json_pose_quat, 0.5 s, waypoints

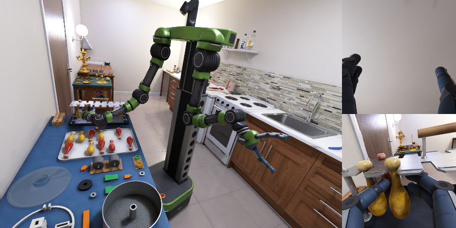R 569 -432 124, -20 -98 -2, -98 20 -6, 29, tips 0 -26 145, 12 19 146, -12 22 146. L 192 731 341, 22 97 8, 2 8 -100, 126, tips 0 75 145, 12 -74 147, -12 -74 147. Base. Camera 864 795 652, -65 -66 -39, -75 65 15
{"right": {"position": [0.569, -0.432, 0.124], "rotation": [0.530, 0.435, -0.566, 0.457], "gripper": 0.029, "thumb": [0.000, -0.026, 0.145], "index": [0.012, 0.019, 0.146], "middle": [-0.012, 0.022, 0.146]}, "left": {"position": [0.192, 0.731, 0.341], "rotation": [0.729, -0.675, 0.074, -0.081], "gripper": 0.126, "thumb": [0.000, 0.075, 0.145], "index": [0.012, -0.074, 0.147], "middle": [-0.012, -0.074, 0.147]}, "base": [0.000, 0.000, 0.000]}

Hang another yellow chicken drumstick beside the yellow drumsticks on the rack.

{"right": {"position": [0.577, -0.403, 0.125], "rotation": [0.528, 0.435, -0.569, 0.457], "thumb": [0.000, -0.024, 0.146], "index": [0.012, 0.023, 0.147], "middle": [-0.012, 0.023, 0.146]}, "left": {"rotation": [0.730, -0.674, 0.074, -0.081]}}
